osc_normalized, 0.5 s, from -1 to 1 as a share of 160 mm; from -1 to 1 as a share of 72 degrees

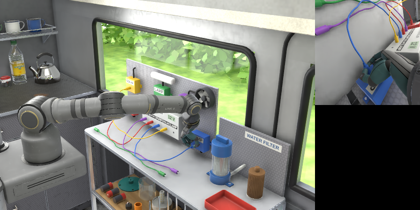R 604 -210 53, 35 -37 -86, -3 91 -41, 2, tips 18 29 89, 16 49 92, 5 38 52. Base. Camera -295 -1134 747, 57 74 -37, 79 -61 -1

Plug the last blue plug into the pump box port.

[0.001, 0.000, -0.005, -0.001, 0.001, 0.004, 1.00, 0.000, 0.000, 0.000, 0.000, 0.000, 0.000, 0.000, 0.000, 0.000, 0.000, 0.000, 0.000]
